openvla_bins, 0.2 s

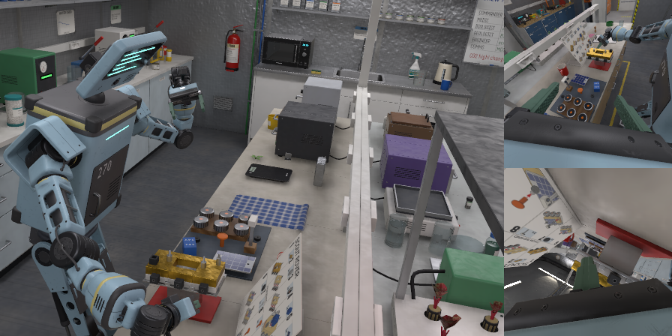R -154 369 1335, 40 3 91, -82 46 34, 0. L -242 -213 1885, 22 78 -58, -97 26 -2, 103. Base. Camera 953, 9 -93 -37

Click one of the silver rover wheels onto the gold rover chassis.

129 128 135 128 128 128 0 136 141 129 134 155 120 227 128 128 128
